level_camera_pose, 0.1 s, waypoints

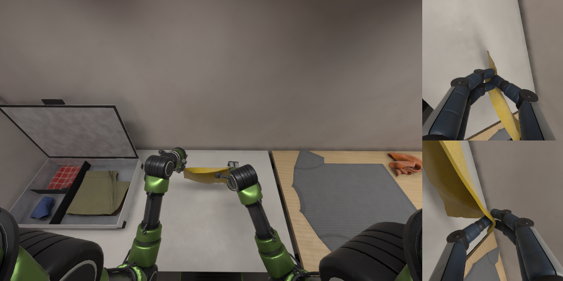R 98 686 374, 0 58 82, 14 -81 57, 0, tips 0 -9 146, 12 5 147, -12 7 148. L -141 677 378, 0 97 25, 45 -23 86, 0, tips 0 6 144, 12 -5 147, -12 -1 144. Base. Head 0 52. Camera 1003, 0 79 62, 100 0 0
R525671344500558582514419557000t500500500i500500500m500500500 L465669344500597525545477586000t500500500i500500500m500500500 B500500500 E500500

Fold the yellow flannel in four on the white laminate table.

R525672344t500521488i500483491m500483492 L465669344500597526547477585000t500486493i500513494m500506497 B500499500
